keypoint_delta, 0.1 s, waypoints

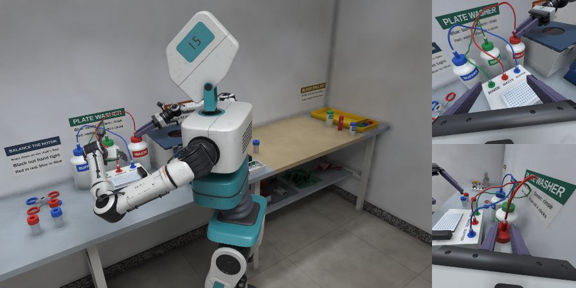R -466 626 1579, -85 41 -34, -37 0 93, 31. L -522 633 1283, -10 57 81, 99 0 12, 128. Base. Camera 857, -2 41 91, 100 4 0

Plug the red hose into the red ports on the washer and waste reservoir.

R500500500505501492497501510 L500500500505500500496501500 B500500500
